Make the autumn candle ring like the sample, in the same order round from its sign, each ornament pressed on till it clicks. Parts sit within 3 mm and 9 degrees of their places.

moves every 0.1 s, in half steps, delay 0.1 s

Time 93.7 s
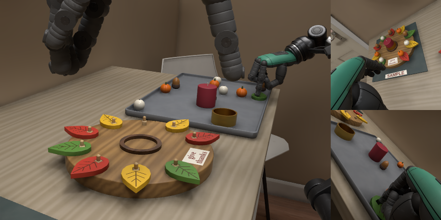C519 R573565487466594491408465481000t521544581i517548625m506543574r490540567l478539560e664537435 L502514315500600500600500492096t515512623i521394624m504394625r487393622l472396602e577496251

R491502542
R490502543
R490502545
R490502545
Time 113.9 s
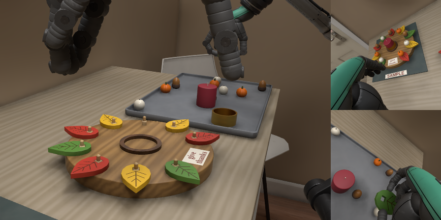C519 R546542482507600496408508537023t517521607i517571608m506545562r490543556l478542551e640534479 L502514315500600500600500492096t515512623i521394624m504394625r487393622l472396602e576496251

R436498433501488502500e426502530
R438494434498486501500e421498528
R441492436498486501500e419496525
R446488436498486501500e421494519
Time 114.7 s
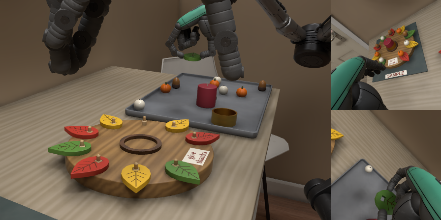C519 R522539455508600498402508519023t517521607i517571608m506545562r490543556l478542551e607532489 L502514315500600500600500492096t515512623i521394624m504394625r487393622l472396602e576496251

R463484435498486501500e425500485
R463484431498486501500e424500479
R463482426498486501500e423498475
R464480422500486500500e421496472
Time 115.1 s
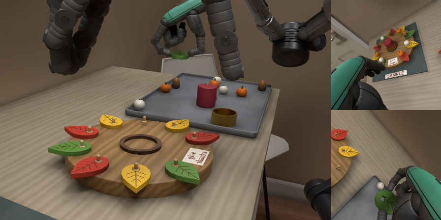C519 R514536441508600499401508509023t517521607i517571608m506545562r490543556l478542551e591532487 L502514315500600500600500492096t515512623i521394624m504394625r487393622l472396602e576496251

R465484419501486502500e425490470
R468486418499486503500e430484472
R471490419498488501500e438476476
R474496431498492501500e448468485
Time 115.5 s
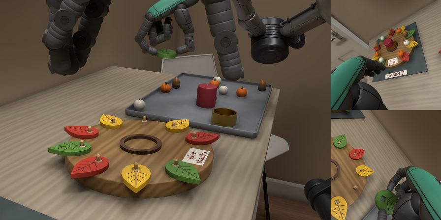C519 R507533424508600500400508499023t517521607i517571608m506545562r490543556l478542551e574529480 L502514315500600500600500492096t515512623i521394624m504394625r487393622l472396602e576496251

R475502450498496501500e464462497
R480510472e478462509
R482510488498502501500e487460516
R485510500498506501500e495462519
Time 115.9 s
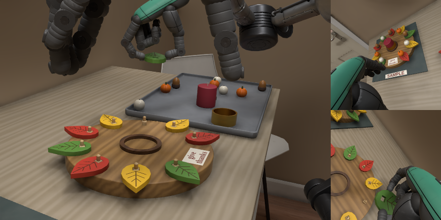C519 R502534414508600501400508497023t517521607i517571608m506545562r490543556l478542551e565522479 L502514315500600500600500492096t515512623i521394624m504394625r487393622l472396602e576496251

R487506505500506500500e499466518
R490506508500506500500e502472514
R492504508e503480512
R494502507e502486510
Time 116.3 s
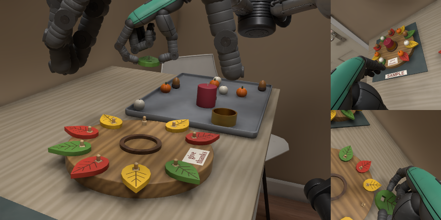C519 R499535415508600500400508501023t517521607i517571608m506545562r490543556l478542551e564514482 L502514315500600500600500492096t515512623i521394624m504394625r487393622l472396602e576496251

R497500503498502501500e500492506
Rt501512496e501498502
hold
hold
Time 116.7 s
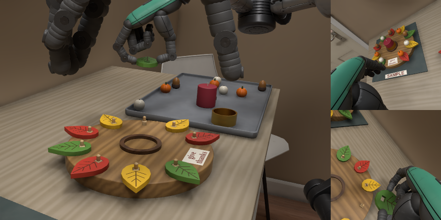C519 R498535416508600499400508502023t517521607i517571608m506545562r490543556l478542551e564512483 L502514315500600500600500492096t515512623i521394624m504394625r487393622l472396602e576496251

hold
R501514502
R501532502
R503554501503500501500
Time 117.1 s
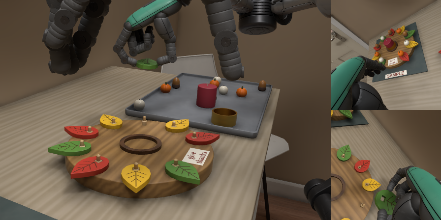C519 R498538416508600499400508502023t517521607i517571608m506545562r490543556l478542551e565513483 L502514315500600500600500492096t515512623i521394624m504394625r487393622l472396602e576496251

R502572499
R502578499
R501570502500498500500
R503554501
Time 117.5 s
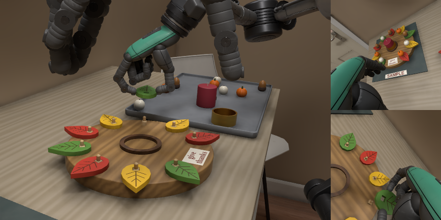C519 R499552416508600500400508502023t517521607i517571608m506545562r490543556l478542551e568518484 L502514315500600500600500492096t515512623i521394624m504394625r487393622l472396602e576496251

R502536499
R500518500
hold
hold
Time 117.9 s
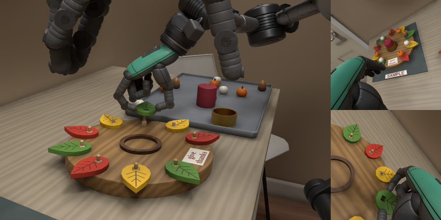C519 R499559416508600501400508501023t517521607i517571608m506545562r490543556l478542551e571520484 L502514315500600500600500492096t515512623i521394624m504394625r487393622l472396602e576496251

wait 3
R500498500
hold
hold
R502498499
hold
R500500500
R498504501496504500500
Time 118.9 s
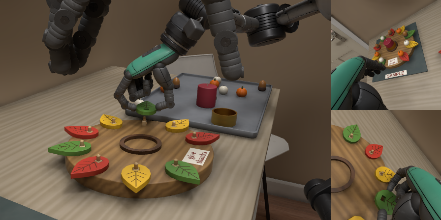C519 R499559416508600501400508501023t517521607i517571608m506545562r490543556l478542551e571520484 L502514315500600500600500492096t515512623i521394624m504394625r487393622l472396602e576496251

R498508501493504499500
R498510501495502498500
R500510500
R502510499
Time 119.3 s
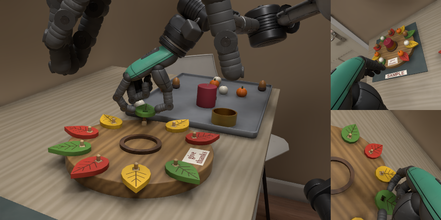C519 R498560416508600497400509503023t517521607i517571608m506545562r490543556l478542551e571521484 L502514315500600500600500492096t515512623i521394624m504394625r487393622l472396602e576496251

R500512500
R500512500
R500510500
hold
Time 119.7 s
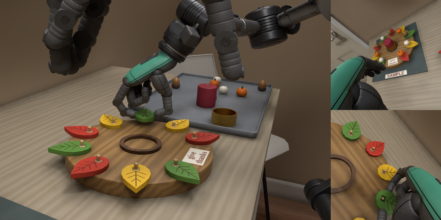C519 R498563416509600497400509503023t517521607i517571608m506545562r490543556l478542551e572522484 L502514315500600500600500492096t515512623i521394624m504394625r487393622l472396602e576496251

hold
R502500499
hold
hold
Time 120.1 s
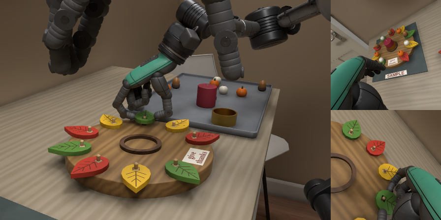C519 R498564416509600497400509503023t517521607i517571608m506545562r490543556l478542551e572522484 L502514315500600500600500492096t515512623i521394624m504394625r487393622l472396602e576496251

hold
R500504500
R500508500t501509497i501490497
R502508499t500503499i500497499
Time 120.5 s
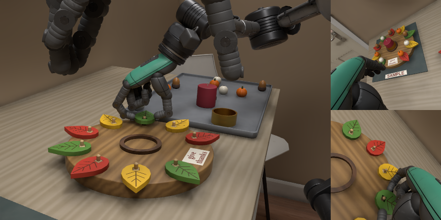C519 R498564416509600497400509503023t517521607i517571608m506545562r490543556l478542551e572522484 L502514315500600500600500492096t515512623i521394624m504394625r487393622l472396602e576496251

Rt500499500i500501500
R504500498i500501500
R503494501t499497500i500502500
R501478502t499497500i500502500e495486504
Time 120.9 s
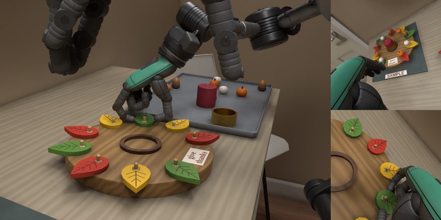C519 R498565416509600497400509503024t518520607i517573609m506545562r490543556l478542551e572522484 L502514315500600500600500492096t515512623i521394624m504394625r487393622l472396602e576496251

R498462501t499495501i499506499m500499502r500499501l500499501
R498456501t499497500i499505499m500499505r500499502l501498504
R498462501i499503499m500499506r500498506l500499503
R500476500m500500506r500499504l501498505
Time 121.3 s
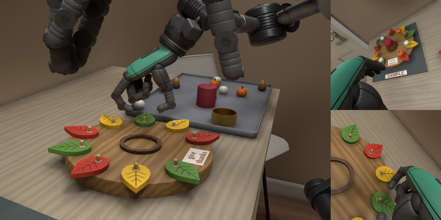C519 R498559416509600497400509503031t516515607i516578608m506544565r490542557l478541552e571520484 L502514315500600500600500492096t515512623i521394624m504394625r487393622l472396602e576496251

Ri500499500m500500506r500499507l500500503
R500498500m500500505l500500503
Rr500499503l501500502
Rr500500501l501500501
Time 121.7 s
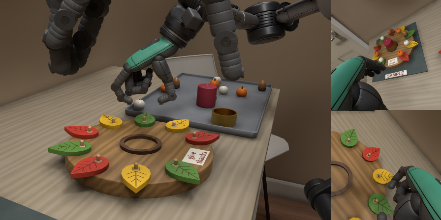C519 R498556416509600497400509503031t516515607i516578608m506544573r490540565l478540557e570519484 L502514315500600500600500492096t515512623i521394624m504394625r487393622l472396602e576496251

Rt501499504i500503506m500500505l501500501
Rt503492512i501512514m499504523l500499501
Rt500483516i504521516m498528544
Rt497477511i506520509m498554543
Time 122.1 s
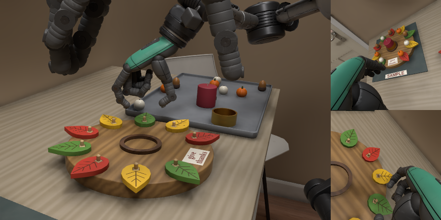C519 R498556416509600497400509503041t518510616i516588619m506545591r490540566l478539559e570519484 L502514315500600500600500492096t515512623i521394624m504394625r487393622l472396602e576496251

Rt499483504i506513502m499551524
Rt499490499i504505499m503534505
Rm502515500
hold
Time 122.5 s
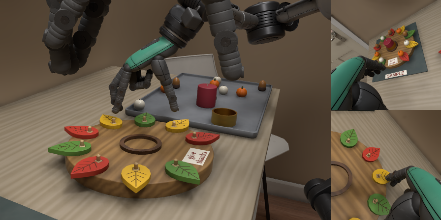C519 R498556416509600497400509503096t516489623i523603625m505602625r490540566l478539559e570519484 L502514315500600500600500492096t515512623i521394624m504394625r487393622l472396602e576496251

hold
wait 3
R508490508500498500500
R517482519500494500500t500508502i501500500m500497500
R532478536501488502500t500514502i501495500m500492500
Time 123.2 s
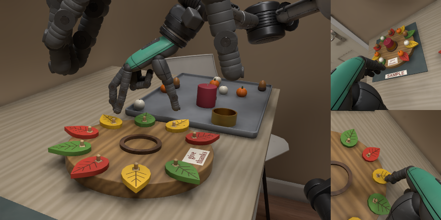C519 R499555416509600497400509503096t515488623i523601626m506606625r490540566l478539559e571518485 L502514315501600500600500492096t515512623i521394624m504394625r487393622l472396602e576496251

R548480554501482502500t500516501i500491500m500488500
R558480567499476503500t500511500m500488500
R563482576499472503500t499509500i500497498m500488500
R567484578501472502500t499511500i500495499m500488500
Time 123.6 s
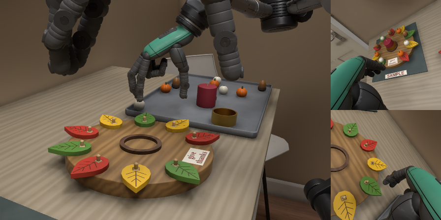C519 R508551427507600498401507490073t516505625i523591627m506594625r490540566l478539559e584510496 L502514315501600500600499492096t515512623i521394624m504394625r487393622l472396602e576496251

R569486578501472502500t500512500i500491500m500488500
R569490578500472500500t500510500i500490500m500488500
R569492578500472500500t500502500i500490500m500495500
R567492578498472501500t500502500i500490500m500495500e602396480
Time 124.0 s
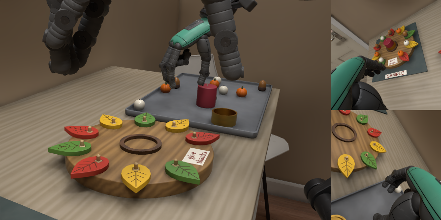C519 R522548444506600500405505470048t515517625i523583626m506578626r490540566l478539559e609488503 L502514315501600500600500492096t515512623i521394624m504394625r487393622l472396602e577496251

R566492581498472501500t500502500i500495500e596418469
R567494583499472503500t500502499i500499499e587444464
R566498581499472503500t501509498i500496499m500495499r500500499l501500499
R566500581499472503500t500501500i500499500m501500500r500500501l501500501
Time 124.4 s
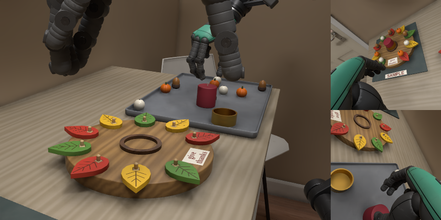C519 R537547460504600500413504450039t515520625i523575626m506574625r490540566l478539559e630469497 L502514315501600500600499492096t515512623i521394624m504394625r487393622l472396602e576496251

R568504580498472501500r500500501
R569508578498470501500t500496501m500502500l500500501
R567514578498470501500t500498500
R562526572500472500500
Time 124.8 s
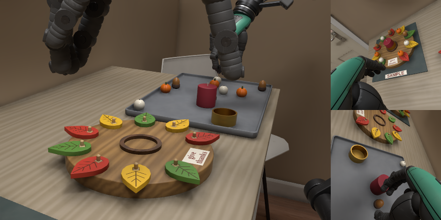C519 R551547477501600499425500433037t515521625i523573626m507573625r490540566l479539560e644469491 L502514315500600500600500492096t515512623i521394624m504394625r487393622l472396602e576496251

R554538562500476500500
R534542540499486498500
R516538517499494498500
R504522505
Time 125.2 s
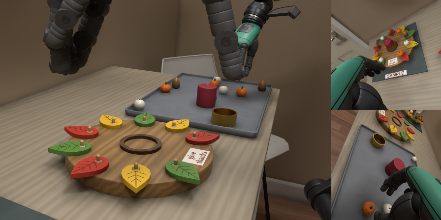C519 R561554489499600498437498422038t515520624i523573626m506573625r490540566l479539560e647473490 L502514315500600500600500492096t515512623i521394624m504394625r487393622l472396602e576496251

R500508500502498499500
R500500500
hold
R503502501
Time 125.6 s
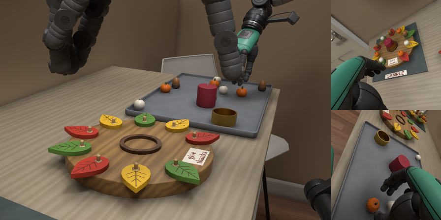C519 R562557490500600498438498421038t515520624i523573626m506573625r490540566l479539560e646474491 L502514315500600500600500492096t515512623i521394624m504394625r487393622l472396602e576496251

R506514500
R508528499
R506532500
R504530500t500503500i500497500m500498500
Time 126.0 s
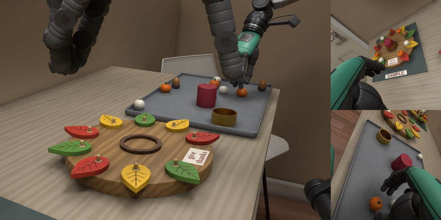C519 R563560490500600498438499421038t515520624i523573626m506573625r490540566l479539560e646474492 L502514315500600500600500492096t515512623i521394624m504394625r487393622l472396602e576496251

R502520499t500505500i500495500m500495500
R499508498t500505500i500495500
R500502500t500504500i500494500m500495500
R500502500t500504500i500494500m500495500
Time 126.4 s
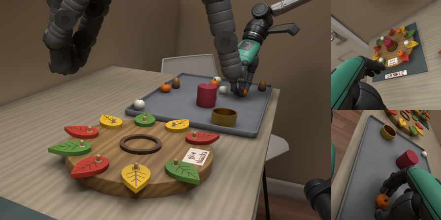C519 R563564490500600498438498421030t515524624i523569626m506569625r490540566l479539560e645475492 L502514316500600500600500492096t515512623i521394624m504394625r487393622l472396602e576496251

Rt500504500i500494500m500495500
Rt500501500i500499500m501500500
Rt500506499i500497499m500499499r500500499l500500499
Rt501512497i499495498m500496498r500500497l501500497
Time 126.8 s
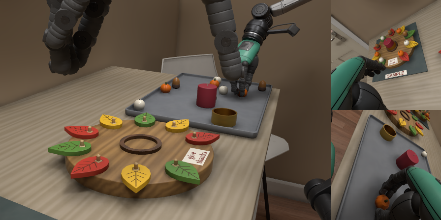C519 R563564490500600498438499421025t515526625i524565626m507566625r490540566l479539560e645475493 L502514315500600500600500492096t515512623i521394624m504394625r487393622l472396602e576496251

Rt501515496i499493498m499494498
Rr500500497l501501497
Rt501514496i499492498m500493498r500500497l501501497
R500502500r500500497
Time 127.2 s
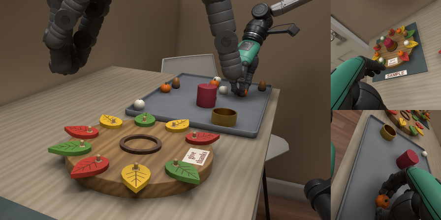C519 R563564490500600498438499421022t515528624i524564626m506566625r490540563l479539556e645475493 L502514315500600500600500492096t515512623i521394624m504394625r487393622l472396602e576496251

Rr500500497l500500498
Rr500500497l500500498
hold
Rr500501497l500501498
R500494500
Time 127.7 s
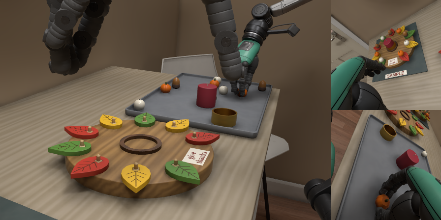C519 R563564490500600498438498421022t515528624i524564626m506566625r490540559l479540553e645475493 L502514315500600500600500492096t515512623i521394624m504394625r487393622l472396602e576496251

R499478498
R490460491
R477442477r500501499l500501499
R460438460
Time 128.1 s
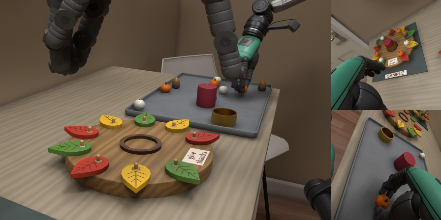C519 R563560489500600498438499421022t515528624i524564626m506566625r490541557l479541551e646474492 L502514316500600500600500492096t515512623i521394624m504394625r487393622l472396602e576496251

R444444443
R437458431r499502499
R434468423
R436476418
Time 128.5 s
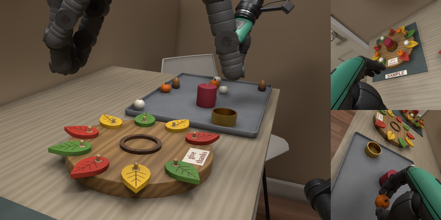C519 R552549478501600499438499421022t515528624i524564626m506566625r490542556l478542551e642473493 L502514315500600500600500492096t515512623i521394624m504394625r487393622l472396602e576496251

R438482413
R442488411
R445490408
R450492406
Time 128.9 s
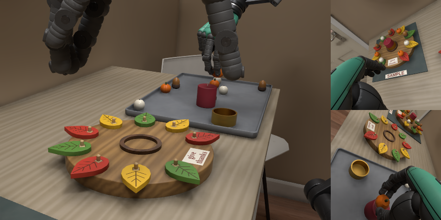C519 R539545460501600499438500421022t515528624i524564626m506566625r490543555l478542551e630476499 L502514315500600500600500492096t515512623i521394624m504394625r487393622l472396602e576496251

R456494403
R462498401
R465500400t502514497
R471504397
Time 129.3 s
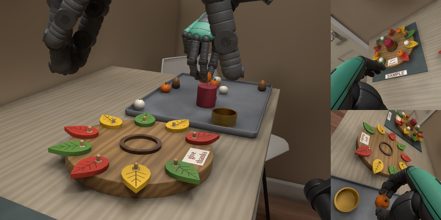C519 R529544440501600500438501421022t515528624i524564626m506566625r490543555l478542551e613486503 L502514315500600500600500492096t515512623i521394624m504394625r487393622l472396602e576496251

R474506396
R479510396e404558477
R483514397
R489520401
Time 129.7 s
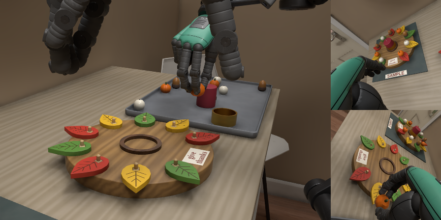C519 R523545418502600500438501421022t515528625i524564626m506565625r490543555l478542551e592500501 L502514315500600500600500492096t515512623i521394624m504394625r487393622l472396602e576496251

R493528410
R498532432
R499530461
R499522483
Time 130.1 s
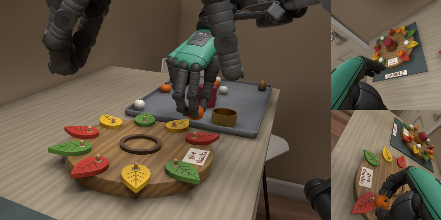C519 R521551399501600500438501422022t515528625i524564626m506565625r490543555l478542551e576510492 L502514315500600500600500492096t515512623i521394624m504394625r487393622l472396602e576496251

R502510495
hold
hold
R500500500
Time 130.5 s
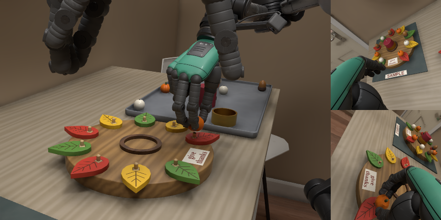C519 R522554397501600500438501422022t515528625i524564626m506565625r490543555l478542551e575512491 L502514315500600500600500492096t515512623i521394624m504394625r487393622l472396602e576496251

R500502500501500502500
R500504500503500503500
R499506498
R499510498
R500510500
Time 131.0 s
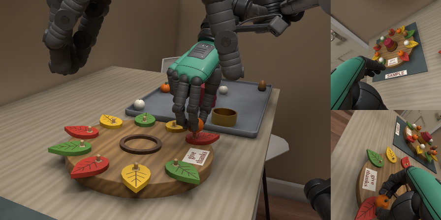C519 R521555397500600502438501422022t515528625i524564626m506565625r490543555l478542551e575513490 L502514315500600500600500492096t515512623i521394624m504394625r487393622l472396602e576496251

hold
hold
hold
R500502500t503523492i498488496m499489496r500500501l500500501
R500506500t504531487i497484494m499485493
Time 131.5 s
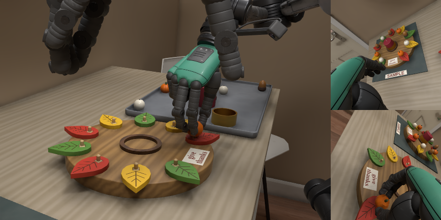C519 R521556397500600502438501422022t516528625i524564626m506565625r490543555l478542551e575513490 L502514315500600500600500492096t515512623i521394624m504394625r487393622l472396602e576496251

R501510502t504532487i497483494
R501510502i497482494m500484493
R503512503r500500499
R503516503
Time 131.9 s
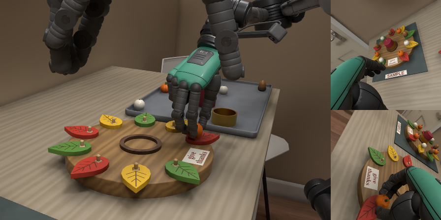C519 R521557397499600502438501422021t516529624i523564625m506565625r490543557l478542551e575514490 L502514315500600500600500492096t515512623i521394624m504394625r487393622l472396602e576496251

R504520505502500499500
R502522506
R498500501500500500500
R498500501501500497500
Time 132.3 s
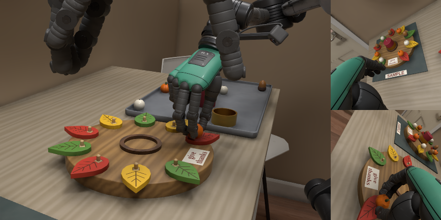C519 R521558397498600501438500422021t516529624i523564626m507565625r490543556l478542551e576514490 L502514315500600500600500492096t515512623i521394624m504394625r487393622l472396602e577496251

hold
hold
Rt502532487m499485494l501500499
hold
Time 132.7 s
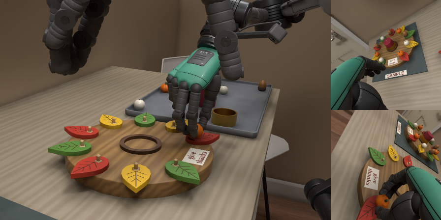C519 R521558397499600502438501421021t517528624i523564626m507565625r490543556l478542551e575514490 L502514315500600500600500492096t515512623i521394624m504394625r487393622l472396602e576496251

R501500502t502530488i498484494m499486494
R501498502t501527490i499486495m499487495
R501494502t501524492i499487496m499488496
Rt501522493i498488496m500489496
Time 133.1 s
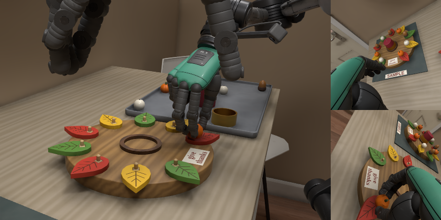C519 R521558397499600502438501422021t516529624i524564626m506565625r490543556l478542551e576514490 L502514315501600500600500492096t515512623i521394624m504394625r487393622l472396602e576496251

Rt501521493m500490496
Rt501520494i498489497
Rt501519494
Rt500514496i499493498m500493497
Rt500504499i499498499m500498499
Rt500499500i500501500m500501500
R502482504t500499500i500501500m500501500
R498468512
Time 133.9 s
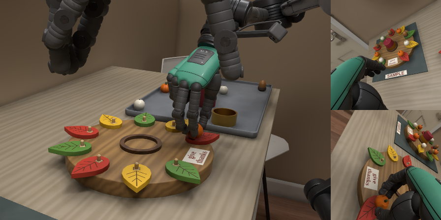C519 R521557397499600502438501422023t516527625i524564626m506566626r490543556l478542551e576514490 L502514315500600500600500492096t515512623i521394624m504394625r487393622l472396602e576496251

R497456534t500499500i500501500m500501500
R495454556t499495500i500507500m500506500r500498504l500499503
R496460580m500505500r500499504
R496468595i499504500r500498507l501498506
